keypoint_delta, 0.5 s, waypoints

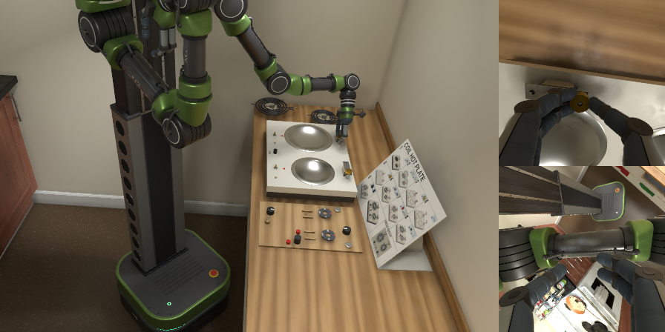R -211 451 1053, -33 88 33, 61 47 -64, 40, tips 0 -29 145, 12 28 146, -12 28 146. L 475 1076 1616, 0 100 0, 2 0 -100, 14, tips 0 16 144, 12 -15 146, -12 -16 146. Base. Camera 2049, 4 62 79, 100 -6 0

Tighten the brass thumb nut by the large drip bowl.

R499500500498498503504502497t500500500i500500500m500500500 L500500500500500492498500508t500505501i500496501m500496500 B500500500
